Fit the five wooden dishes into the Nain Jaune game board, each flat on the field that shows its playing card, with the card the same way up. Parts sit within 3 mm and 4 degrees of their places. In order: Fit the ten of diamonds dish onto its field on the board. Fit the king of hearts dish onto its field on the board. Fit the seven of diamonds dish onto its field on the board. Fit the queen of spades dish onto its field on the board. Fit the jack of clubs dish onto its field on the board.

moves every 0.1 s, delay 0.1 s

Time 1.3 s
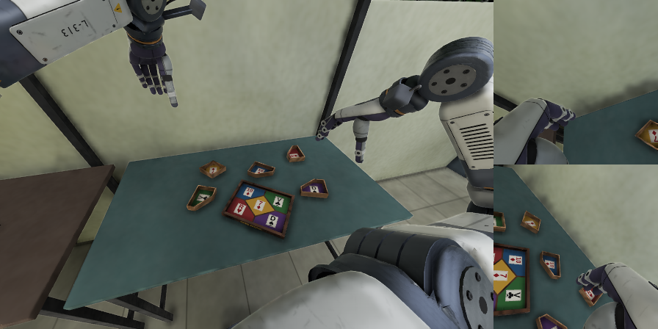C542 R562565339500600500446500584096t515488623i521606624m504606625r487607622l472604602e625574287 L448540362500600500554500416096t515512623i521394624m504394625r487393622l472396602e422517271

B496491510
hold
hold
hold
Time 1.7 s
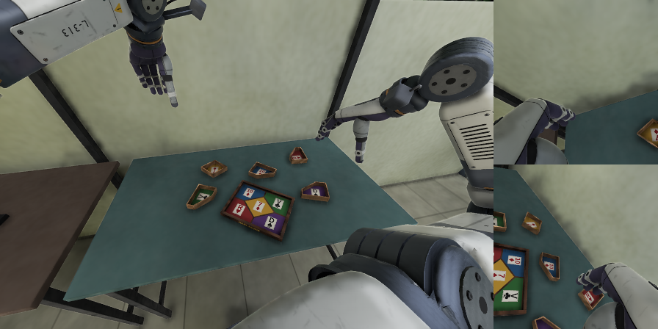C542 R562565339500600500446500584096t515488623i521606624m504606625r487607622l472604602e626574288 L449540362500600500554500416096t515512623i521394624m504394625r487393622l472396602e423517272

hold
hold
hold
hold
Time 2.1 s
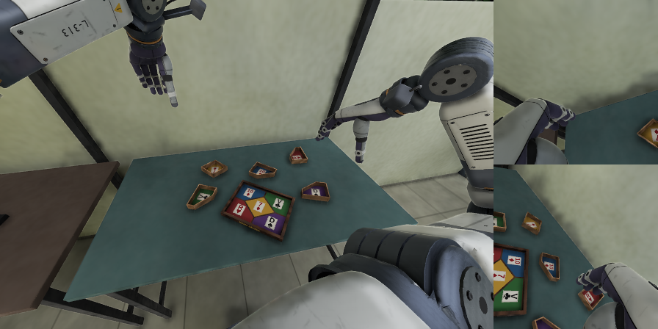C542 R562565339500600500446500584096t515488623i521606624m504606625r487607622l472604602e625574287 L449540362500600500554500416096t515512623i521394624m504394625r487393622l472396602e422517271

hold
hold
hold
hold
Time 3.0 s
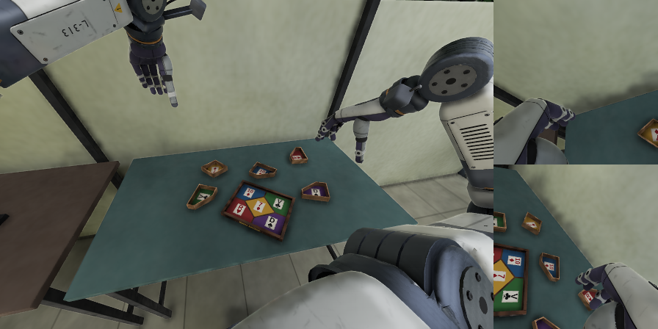C542 R562565339500600500446500584096t515488623i523605624m505606625r487567616l474580609e626574287 L449540362500600500554500416096t515512623i521394624m504394625r487393622l472396602e423517272

Rr501495473l502486464
Rl500500482
Rr500501497l500501496
R500507500t500511501i500485501m500488500l501501496
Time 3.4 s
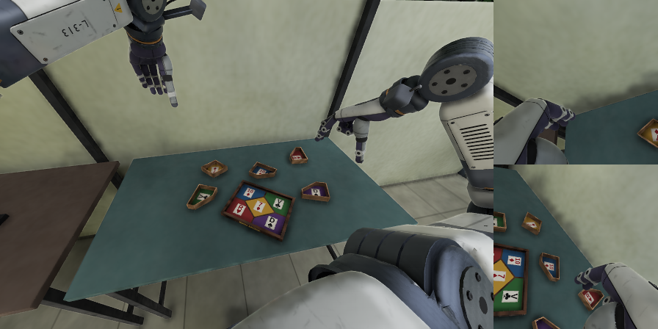C542 R562565339500600500446500584096t515488623i524605624m506606625r490540568l478538563e626574287 L449540362500600500554500416096t515512623i521394624m504394625r487393622l472396602e423517272

R499519500t500512501
R498533502500499500500t500513501i500487500m500488500e500520483
R496545505500498500500t500512500i500490500m500488500e499525478
R491552509500496500500t500513500i500488500m500488500e496526482
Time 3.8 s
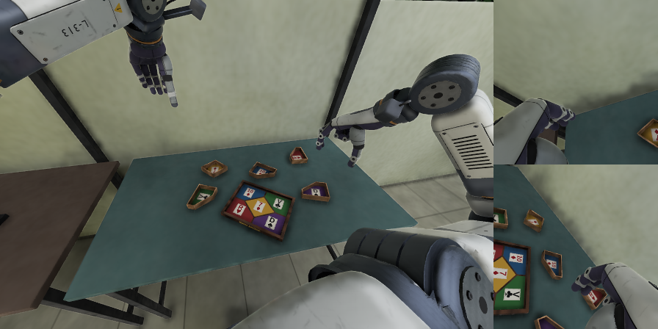C542 R561572339500600500446500584078t515500624i524590625m506594625r490541566l479539560e626578284 L449540362500600500554500416096t515512623i521394624m504394625r487393622l472396602e423517272

R486551514500495500500t500512500i500488500m500488500e495520490
R480548520500495500500t500511500i500488500m500488500
R476544525500494500500t500510500i500488500m500488500
R472538530500493499500t500509500i500488500m500488500
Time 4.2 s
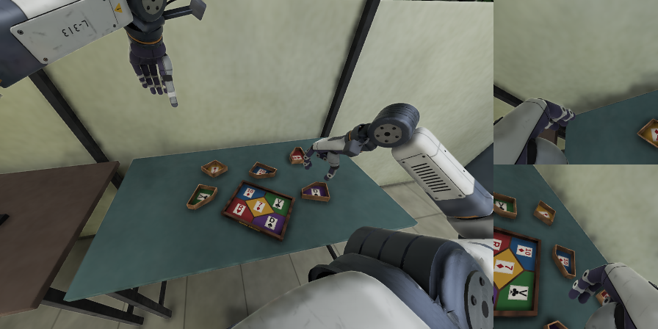C542 R556594345500600499441501580049t515514624i524576626m506580625r490541566l479539560e624585279 L449540362500600500554500416096t515512623i521394624m504394625r487393622l472396602e423517272

R469532534500492500500t500509500i500494500m500488500
R466527538500492500500t500510500i500494500m500495500 L500500500
R465522540500492500500t500509500m500494500
R464518541500491499500t500503499i499495499m500497499
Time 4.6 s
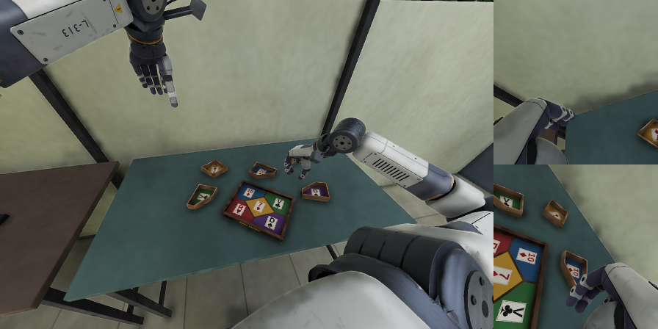C542 R545607356501600498433502574027t515524625i524566626m506566626r490541566l479539560e623577292 L449540362500600500554500416096t515512623i521394624m504394625r487393622l472396602e423517272

R463515542500491500500t500503500i500499500m500497500
R464513543500492500500t500505499i500497499m500498499r500500499
R464512544500492500500t500502500i500501500m500499500r500499500
R464511544500492500500
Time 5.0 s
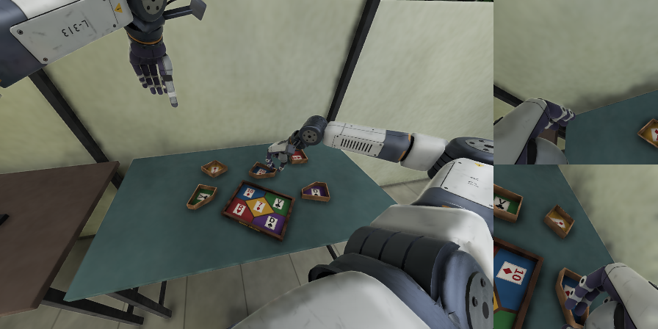C542 R529615375503600497423504564016t515531624i524561625m506562625r490541566l479539560e613555314 L449540362500600500554500416096t515512623i521394624m504394625r487393622l472396602e423517271

R463511544500492500500e441461544
R466512541501492500500e443476537
R470515537501493500500e449491530
R479516524501495500500e464501520
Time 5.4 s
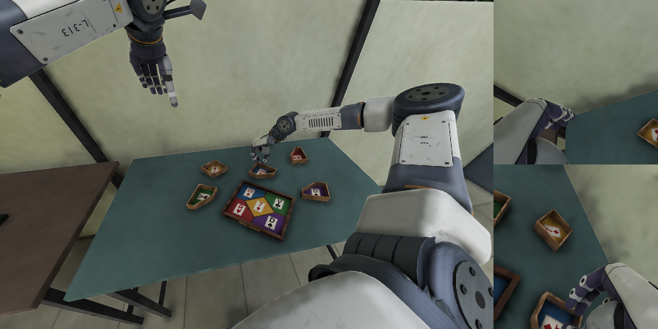C542 R515620392504600497416505554015t515532624i523562625m506562625r490540566l479539559e591539333 L449540362500600500554500416096t515512623i521394624m504394625r487393622l472396602e423517271

R489513512r500501500e479502511
R497507503e492500504
R500501500500500501500e498499501
hold
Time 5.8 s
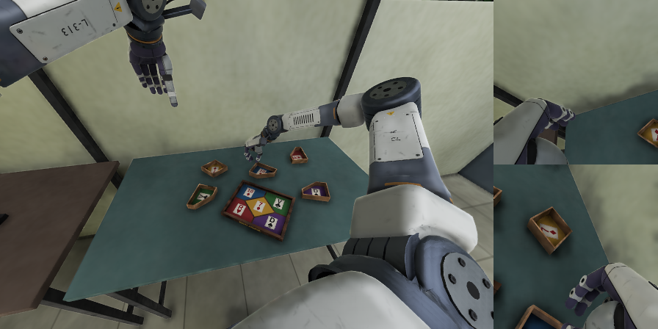C542 R509626399505600498414505550015t515532624i523562625m506562625r490540566l479539559e581539338 L449540362500600500554500416096t515512623i521394624m504394625r487393622l472396602e423517271

R500500500
hold
hold
R499512500
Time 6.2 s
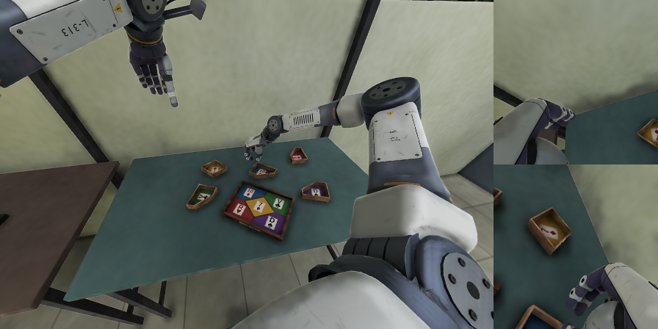C542 R509626399504600497414505550015t515532624i523562625m506562625r490540566l479539559e580539338 L449540362500600500554500416096t515512623i521394624m504394625r487393622l472396602e423517271

R499523501e488504506
R499527501500499499500e482499507
R499521501e481495506
R500512500e488497504
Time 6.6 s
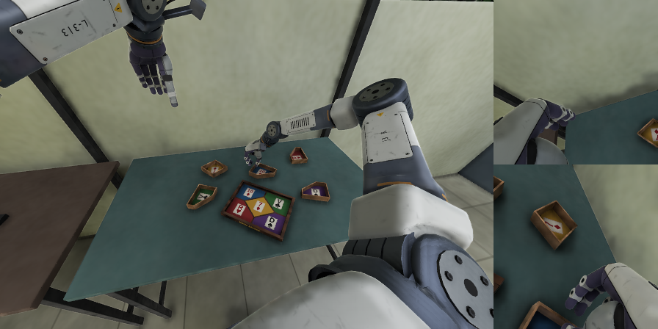C542 R509633399504600497413505550015t515532624i523562625m506562625r490540566l479539559e576540340 L449540362500600500554500416096t515512623i521394624m504394625r487393622l472396602e423517271

R501504500
hold
hold
hold
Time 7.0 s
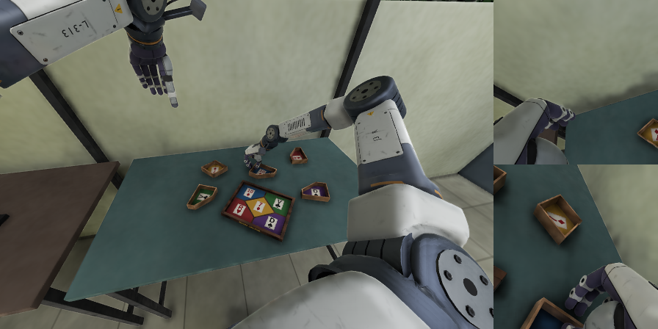C542 R509637399505600498413505549015t515532624i523562625m506562625r490540566l479539559e573539341 L449540362500600500554500416096t515512623i521394624m504394625r487393622l472396602e423517272

hold
R499500500
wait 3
Rt500504500i500496500m500496500
hold
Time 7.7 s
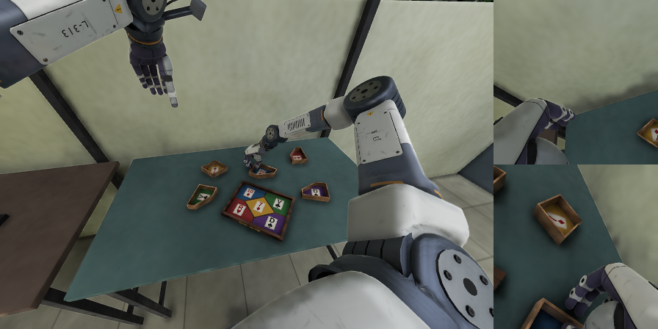C542 R509637399505600498413505549015t515532624i523562625m506562625r490540566l479539559e573539341 L449540362500600500554500416096t515512623i521394624m504394625r487393622l472396602e423517271

Rt500504500i500496500m500495500
Rt500504500i500495500m500495500
Rt500504500m500495500
Rt500504500i500495500m500495500
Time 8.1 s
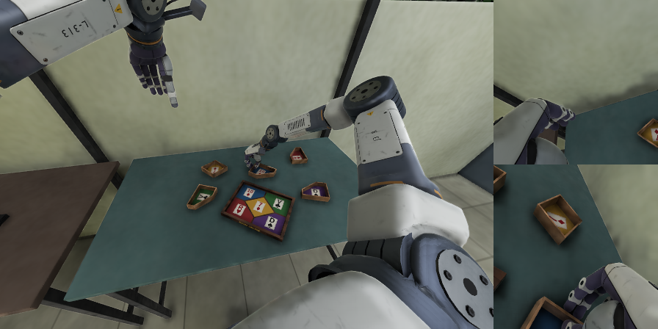C542 R509637399505600498413505549006t515536624i524558625m506556625r490540566l479539559e573539341 L449540362500600500554500416096t515512623i521394624m504394625r487393622l472396602e423517272

Rt500504500i500495500m500496500
Rt500503499i500499499m500499499
Rt501510496i499497498m500496497r500500498l500500498
Rt502516494i498494497m500494496r500500497
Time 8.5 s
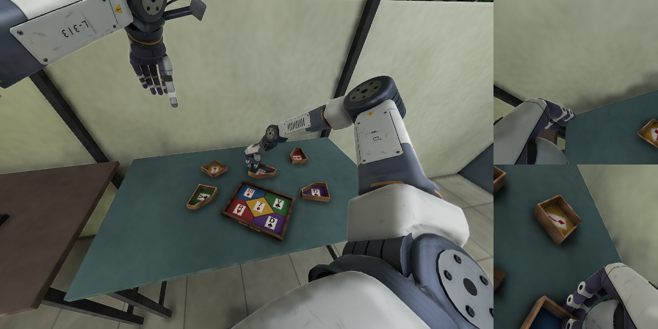C542 R509636399505600498413505549001t515538625i524553626m506553626r490540566l479539559e573539341 L449540362500600500554500416096t515512623i521394624m504394625r487393622l472396602e423517272

R500494500t502516494i498493497m499492496l501500497
R500484500i498492497m499492496r500500497
R498473495r500500497l501501497
R493465486500499500500
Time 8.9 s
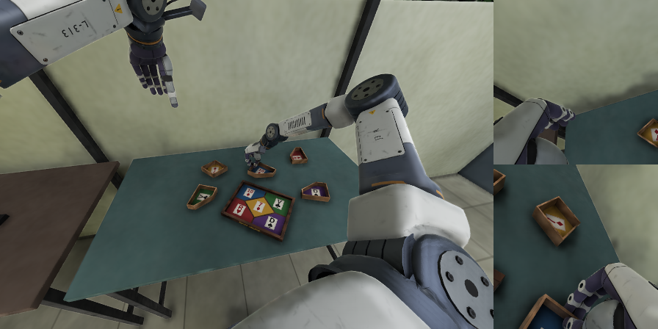C542 R509635399505600498413505549000t515540624i523554625m506553625r490540563l479539557e574538341 L449540362500600500554500416096t515512623i521394624m504394625r487393622l472396602e423517271

R487466473500498500500r500500497l500500498e499464488
R482476460500497500500l500500498e495465488
R478486452500496500500t501516494r500501497l500500498e490467489
R477494449500496500500e482469490
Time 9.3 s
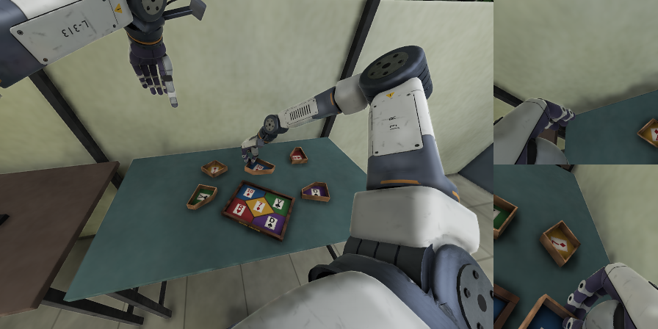C542 R504621389504600498412505547000t515539624i523554625m506553625r490540560l479540554e574524336 L449540362500600500554500416096t515512623i521394624m504394625r487393622l472396602e423517272

R478500452499496499500r500501498l500501498e477473493
R481506458499497499500e472478495
R487508471e475486498
R494509486500499500500r500501499l500501499e485495501
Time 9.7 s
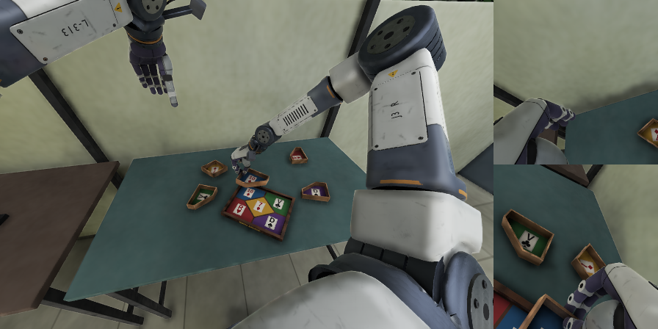C542 R495621369505600499410505542000t515539624i523554625m506553625r490541557l478541552e565512333 L449540362500600500554500416096t515512623i521394624m504394625r487393622l472396602e423517272

R498506497e495502502
Re499503502
Rr499501499e501502501
Re501500500
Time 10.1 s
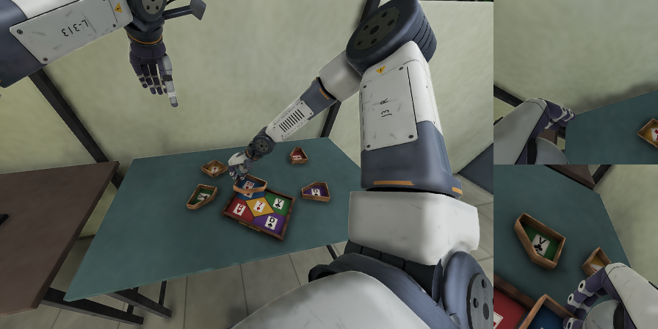C542 R494623365505600499409505542000t515539624i523554625m506553625r490542556l478542551e560511333 L449540362500600500554500416096t515512623i521394624m504394625r487393622l472396602e423517271

hold
hold
hold
R501504500498498499500e504508504
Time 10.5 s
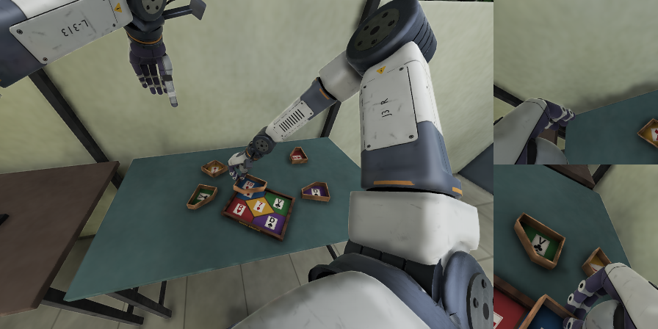C542 R494623366505600499409505542000t515539624i523554625m506553625r490543556l478542551e560511333 L449540362500600500554500416096t515512623i521394624m504394625r487393622l472396602e423517271

R502508499497497498500e508513506
R502510499497497498500e508515507
R502510500498497498500e506513506
R501512500e501511506
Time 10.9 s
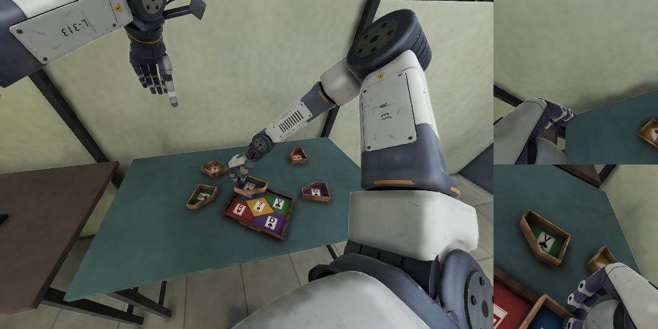C542 R494626365507600496408508539000t515539624i523554625m506553625r490543556l478542551e563515335 L449540362500600500554500416096t515512623i521394624m504394625r487393622l472396602e423517271

R500515500e496510506
R499513500e494507505
R500511500e495506504
R500507502e497505503
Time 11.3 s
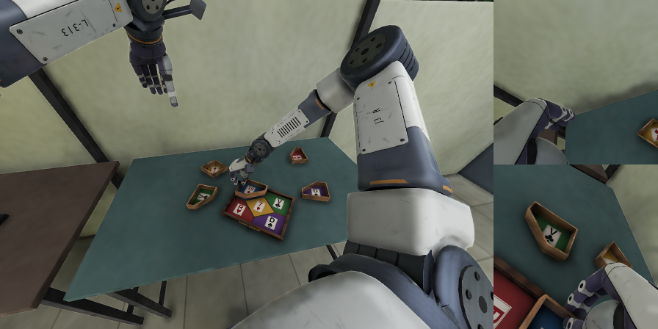C542 R494631365508599495408510537000t515539624i523554625m506553625r490543556l478542551e562519337 L449540362500600500554500416096t515512623i521394624m504394625r487393622l472396602e423517271

R499506503e498505503
R499504502e498504502
R500503501e499502501
Re499501501
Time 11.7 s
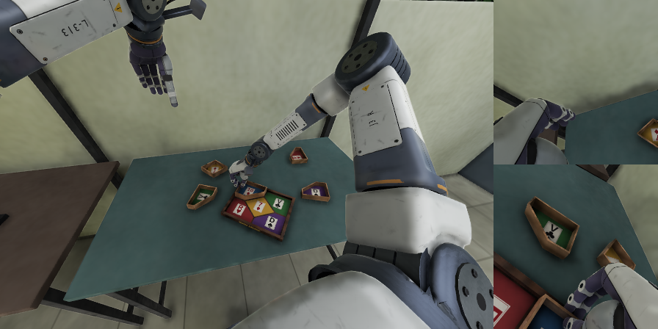C542 R494634366508600495408510537000t515539624i523553625m506553625r490543556l478542551e561521338 L449540362500600500554500416096t515512623i521394624m504394625r487393622l472396602e423517271

hold
hold
hold
R500502500t500512496i499495499m500495498
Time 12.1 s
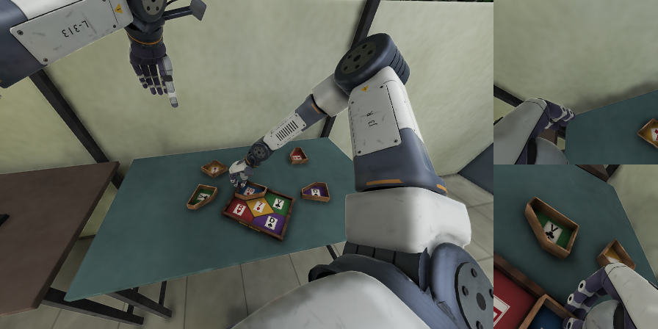C542 R494634366508600495408509537000t515539624i523553625m506553625r490543556l478542551e561522339 L449540362500600500554500416096t515512623i521394624m504394625r487393622l472396602e423517272

R500503500t500504498i500498499m500498499
Rt500499500i500501500m500501500
R501502500t500498500i500504500m500504500
R501497500t500496500i500506500m500506500
R501491500t500494500i501510501m500509501r500500503l500498504
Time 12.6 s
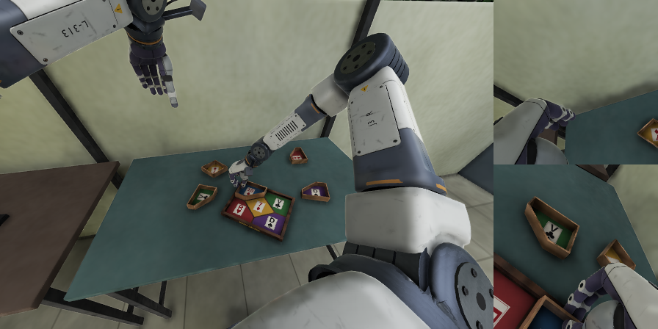C542 R494634366508600495408510537003t515536624i523554624m506554624r490543556l478542551e561522339 L449540362500600500554500416096t515512623i521394624m504394625r487393622l472396602e423517272

R500481500t500495500r500499504l500499503
R501473500t500498500i501504501r500498507l501498506e512488491
R505467503r500499504e520489488
R509466507r500501504l500500503e525492488
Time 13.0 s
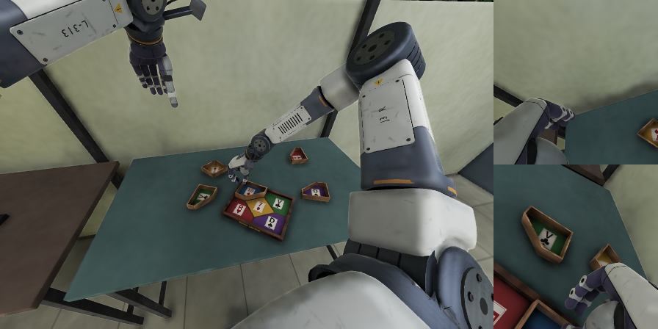C542 R495626366508600495408510537016t515531624i524563626m506562625r490541561l478540555e564518336 L449540362500600500554500416096t515512623i521394624m504394625r487393622l472396602e423517272

R507477506499500500500r500500502l500500502e519497492
R503492503r500500502e507498497
Rl501499502e501501500
Rr500500501l501500501
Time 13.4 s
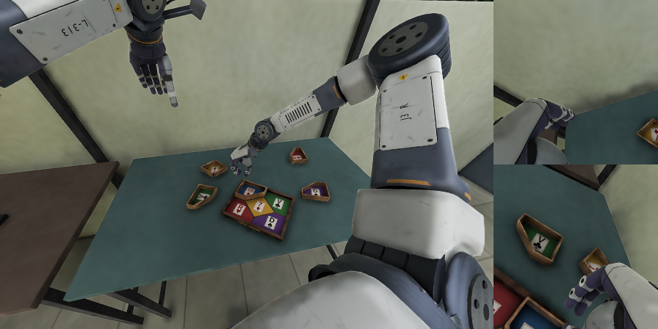C542 R497618368508599494408510537016t515532624i524562626m506562625r490541564l478539558e571516333 L449540362500600500554500416096t515512623i521394624m504394625r487393622l472396602e422517271

Rr500499501l501500501
hold
R502499502r500499501
R505496507501502500500
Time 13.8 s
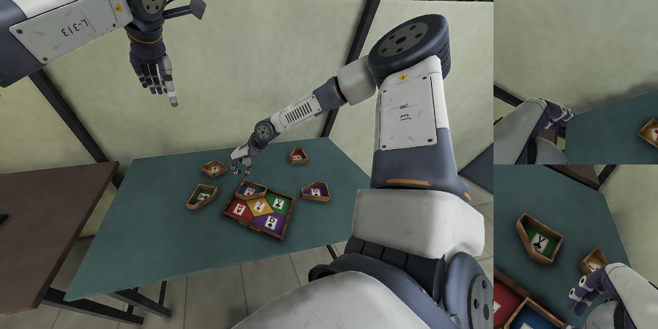C542 R497618368508599494408510537016t515532624i524562626m506562625r490540565l479539559e571516333 L449540362500600500554500416096t515512623i521394624m504394625r487393622l472396602e423517272

R510491513502504500500
R516486520503506500500e514499494
R523482526504508499500e521501492
R530478532505510499500e524501489
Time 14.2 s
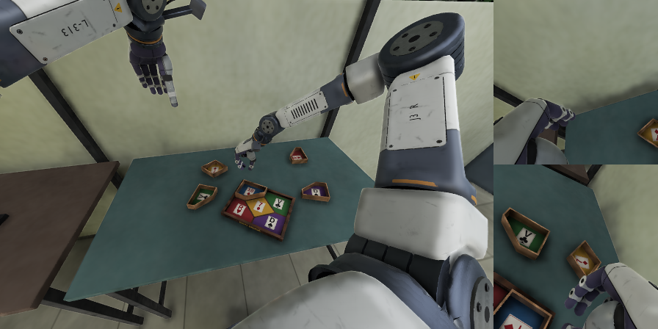C542 R502614375508600497410509543016t515532624i524562626m506562625r490540566l479539559e575516331 L449540362500600500554500416096t515512623i521394624m504394625r487393622l472396602e423517272

R538474537506513499500e528502486
R545472540506516499500e531505485
R554470541506519500500e534508483
R561471540506521500500e535512482
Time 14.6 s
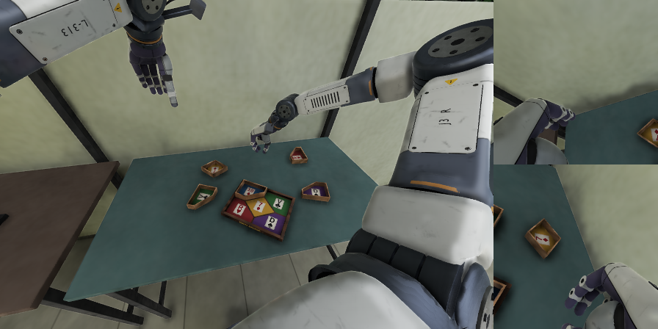C542 R519603391509600503421505561016t515532624i524562626m506562625r490540566l479539559e587517326 L449540362500600500554500416096t515512623i521394624m504394625r487393622l472396602e423517271

R569472539506524500500e536518481
R575475537505526501500e535523481
R581481533504529502500e534529482
R585488528503532503500e531535484
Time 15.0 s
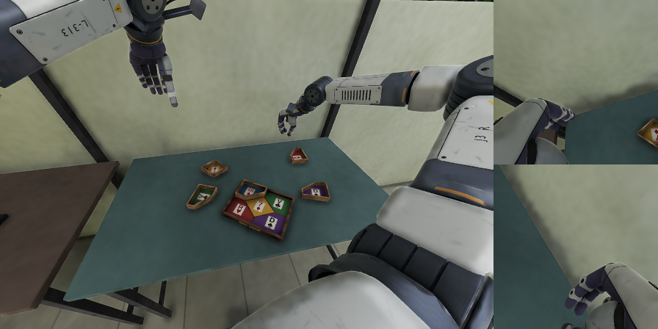C542 R548591407509599507447498585016t515532624i524562626m506562626r490540566l479539559e602525318 L449540362500600500554500416096t515512623i521394624m504394625r487393622l472396602e423517271

R583497522502533503500e526539486
R581506517501535504500e521544489
R575515513499536506500e515549493
R567523509498536506500e508548498
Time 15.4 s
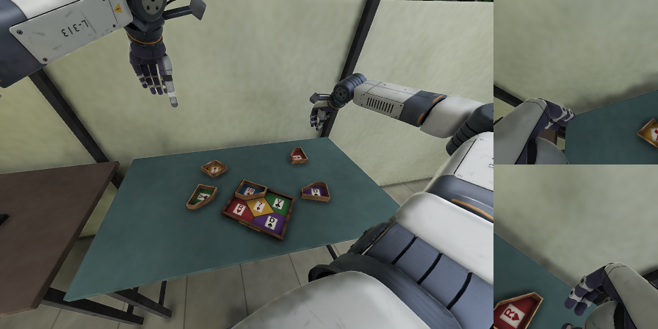C542 R582591415505600506493495600016t515532624i524562626m506562626r490540566l479539559e613541312 L449540362500600500554500416096t515512623i521394624m504394625r487393622l472396602e423517272

R557531506497536506500e502544503
R544537504496536506500e494543508
R530539502495534506500e487546512
R516538503495532505500e480545516
